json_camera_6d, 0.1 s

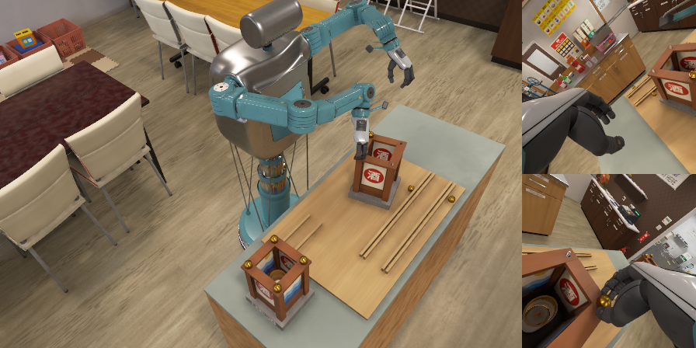R 371 -79 1469, 9 68 73, -21 73 -65, 23, tips 15 29 124, 24 67 125, 6 66 124. L 548 -368 1579, 9 69 72, -72 -45 52, 35, tips 15 -22 124, 24 -72 125, 6 -71 125. Base. Camera 2101, -10 -68 -73
{"right": {"position": [0.371, -0.079, 1.469], "rotation": [0.974, 0.090, -0.207, -0.206, 0.727, -0.655], "gripper": 0.023, "thumb": [0.015, 0.029, 0.124], "index": [0.024, 0.067, 0.125], "middle": [0.006, 0.066, 0.124]}, "left": {"position": [0.548, -0.368, 1.579], "rotation": [-0.683, 0.567, -0.460, -0.725, -0.449, 0.523], "gripper": 0.035, "thumb": [0.015, -0.022, 0.124], "index": [0.024, -0.072, 0.125], "middle": [0.006, -0.071, 0.125]}, "base": [0.000, 0.000, 0.000]}

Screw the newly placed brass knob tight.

{"right": {"position": [0.371, -0.079, 1.468], "rotation": [0.959, -0.257, 0.116, 0.266, 0.686, -0.677], "gripper": 0.028, "thumb": [0.015, 0.026, 0.123], "index": [0.024, 0.069, 0.125], "middle": [0.006, 0.068, 0.124]}, "left": {"position": [0.548, -0.368, 1.579], "rotation": [-0.683, 0.568, -0.459, -0.725, -0.449, 0.523], "gripper": 0.035, "thumb": [0.016, -0.021, 0.124], "index": [0.024, -0.072, 0.125], "middle": [0.006, -0.072, 0.125]}, "base": [0.000, 0.000, 0.000]}
